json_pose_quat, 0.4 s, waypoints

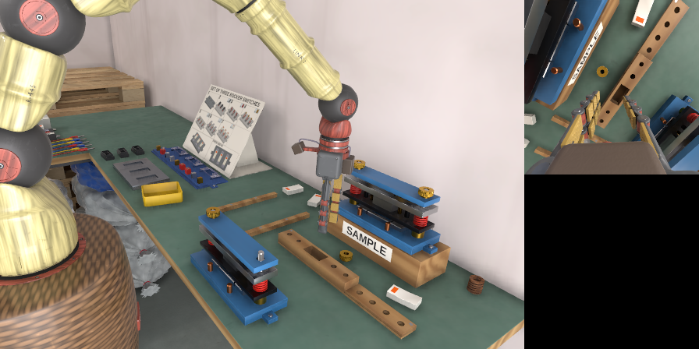R 643 49 115, -1 1 -100, -62 -79 0, 48. Base. Camera 248 -696 570, 28 88 -38, 96 -29 2
{"arm": {"position": [0.643, 0.049, 0.115], "rotation": [0.002, -0.945, 0.327, 0.006], "gripper": 0.048}, "base": [0.000, 0.000, 0.000]}

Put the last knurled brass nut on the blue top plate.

{"arm": {"position": [0.700, 0.035, 0.058], "rotation": [0.003, -0.993, 0.116, -0.001]}}
